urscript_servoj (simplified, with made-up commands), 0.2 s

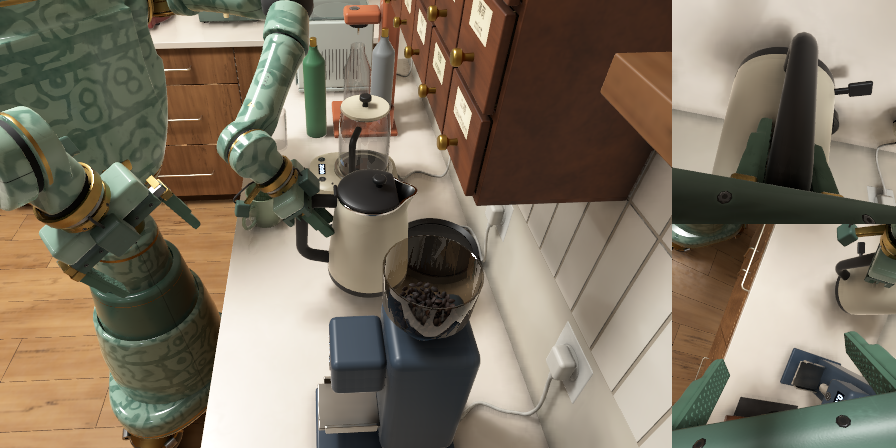R joints 102 31 -96 71 -89 92 -163, 553 -128 328, -2 42 -91, 12 90 41, 110. L joints 99 18 -122 88 92 -93 152, 553 181 166, 41 42 -81, -71 70 1, 24. Torso joints 460. Camera 1005 -283 759, -50 54 -68, 74 67 -1
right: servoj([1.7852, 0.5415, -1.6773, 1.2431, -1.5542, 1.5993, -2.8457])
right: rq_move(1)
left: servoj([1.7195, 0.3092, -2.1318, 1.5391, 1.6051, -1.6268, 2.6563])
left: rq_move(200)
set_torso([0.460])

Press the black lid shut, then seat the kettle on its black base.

right: servoj([1.7857, 0.5457, -1.6769, 1.2507, -1.5548, 1.5975, -2.8418])
right: rq_move(0)
left: servoj([1.7235, 0.4035, -2.1415, 1.5379, 1.5396, -1.5962, 2.5837])
left: rq_move(255)
